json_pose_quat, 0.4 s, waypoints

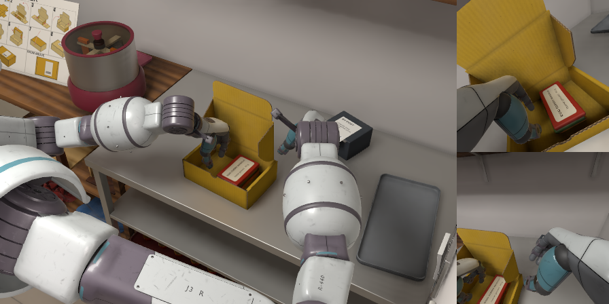R 734 -285 219, 6 55 -83, 100 0 7, 38, tips 22 28 153, 30 87 155, 6 87 155. L 703 -55 62, 0 0 -100, -100 -6 0, 20, tips 21 -29 153, 23 -86 154, 9 -54 91. Base. Camera -144 -809 1085, 58 48 -66, 63 -78 -2
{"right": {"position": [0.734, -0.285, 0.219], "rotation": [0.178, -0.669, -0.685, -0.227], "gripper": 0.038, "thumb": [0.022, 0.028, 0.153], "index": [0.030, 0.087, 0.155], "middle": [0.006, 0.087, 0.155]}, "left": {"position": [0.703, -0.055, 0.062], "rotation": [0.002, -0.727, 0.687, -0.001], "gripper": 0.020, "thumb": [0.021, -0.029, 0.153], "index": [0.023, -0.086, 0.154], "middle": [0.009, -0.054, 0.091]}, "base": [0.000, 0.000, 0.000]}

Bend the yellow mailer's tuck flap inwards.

{"right": {"position": [0.747, -0.254, 0.287], "rotation": [0.074, -0.684, -0.708, -0.157], "index": [0.030, 0.087, 0.154], "middle": [0.006, 0.086, 0.154]}, "left": {"position": [0.664, -0.044, 0.118], "rotation": [0.026, -0.652, 0.758, 0.007], "gripper": 0.023, "thumb": [0.021, -0.027, 0.153], "index": [0.022, -0.089, 0.155], "middle": [0.009, -0.054, 0.093]}}
